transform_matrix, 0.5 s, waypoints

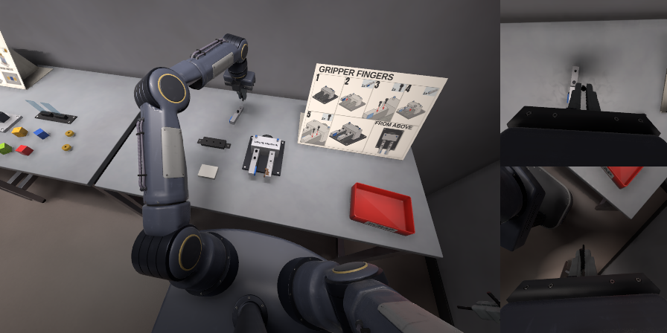R 98 -424 198, 0 -1 -100, 64 -77 0, 4. L 694 201 110, 24 -3 -97, -10 -100 1, 9. Base. Head 13 58. Camera 39 15 644, 51 12 -85, 23 -97 0
right matrix: 0.769 0.640 -0.001 0.098 0.640 -0.769 -0.006 -0.424 -0.005 0.004 -1.000 0.198; gripper: 0.004
left matrix: 0.967 -0.097 0.237 0.694 -0.093 -0.995 -0.028 0.201 0.239 0.005 -0.971 0.110; gripper: 0.009
base: 0.000 0.000 0.000
head: 0.229 1.019

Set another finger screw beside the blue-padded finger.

right matrix: 0.769 0.640 -0.001 0.097 0.640 -0.769 -0.006 -0.424 -0.005 0.004 -1.000 0.198; gripper: 0.000
left matrix: 0.960 -0.138 0.243 0.724 -0.133 -0.990 -0.037 0.222 0.246 0.003 -0.969 0.060; gripper: 0.000
